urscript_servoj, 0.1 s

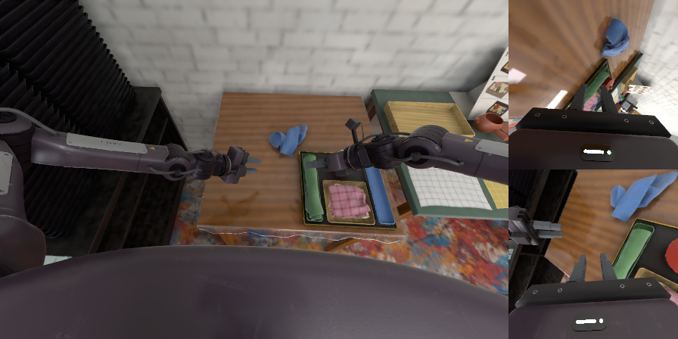R joints 96 69 -125 114 -25 6 -75, 466 -169 884, 28 59 -76, 50 -76 -40, 26. L joints 79 44 -125 105 3 -8 3, 481 18 832, 39 -69 -62, 58 -34 74, 26. Torso joints 739. Base. Head 3 60. Camera 122 3 1433, 50 3 -87, 5 -100 0
servoj([1.6672, 1.2025, -2.1778, 1.9925, -0.4316, 0.1125, -1.3107]) # right
rq_move(195) # right
servoj([1.3801, 0.7728, -2.1815, 1.8413, 0.0488, -0.1470, 0.0573]) # left
rq_move(194) # left
set_torso([0.739])
set_base([0.000, 0.000, 0.0000])
set_head([0.0512, 1.0461])

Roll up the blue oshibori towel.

servoj([1.6573, 1.2451, -2.1858, 1.9948, -0.3876, 0.1470, -1.3945]) # right
servoj([1.3824, 0.7656, -2.1894, 1.8381, 0.0610, -0.1558, 0.0072]) # left
set_base([0.000, 0.000, 0.0004])
